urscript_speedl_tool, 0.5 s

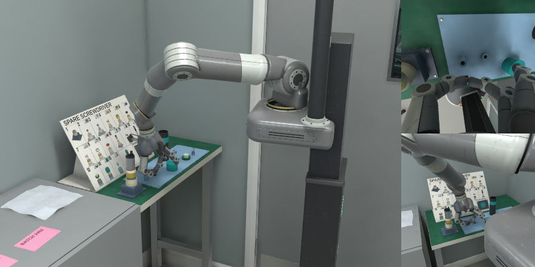R -179 858 1942, 12 98 17, 55 -21 81, 0, tips 0 -14 158, 30 103 173, 0 10 160, -30 102 173. Base. Camera 899, 0 34 94, 100 0 0

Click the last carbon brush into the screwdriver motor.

speedl(in_tool([0.006, -0.001, -0.226, 0.00, 0.14, -0.62]), a=5)
rq_move(255)
set_thumb([0.000, 0.000, 0.000])
set_index([0.000, -0.011, 0.004])
set_middle([0.000, 0.000, 0.000])
set_ring([0.000, -0.003, 0.002])
set_base([0.000, 0.000, 0.000])
